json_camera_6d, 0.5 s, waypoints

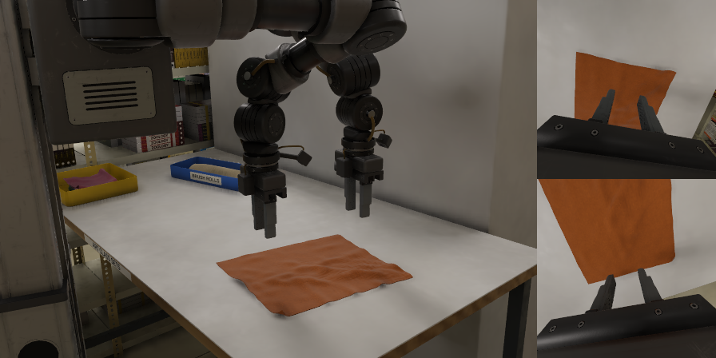R -8 95 1037, 4 96 29, 44 24 -87, 40. L 190 62 1127, 3 96 29, 44 25 -86, 40. Base. Camera 514, -4 -96 -29
{"right": {"position": [-0.008, 0.095, 1.037], "rotation": [0.899, -0.163, 0.408, 0.437, 0.245, -0.866], "gripper": 0.040}, "left": {"position": [0.190, 0.062, 1.127], "rotation": [0.898, -0.158, 0.410, 0.438, 0.248, -0.864], "gripper": 0.040}, "base": [0.000, 0.000, 0.000]}

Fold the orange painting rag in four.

{"right": {"position": [-0.007, 0.199, 1.072], "rotation": [0.896, -0.163, 0.412, 0.441, 0.244, -0.864], "gripper": 0.040}, "left": {"position": [0.189, 0.165, 1.163], "rotation": [0.893, -0.157, 0.421, 0.448, 0.245, -0.860], "gripper": 0.040}, "base": [0.000, 0.000, 0.000]}
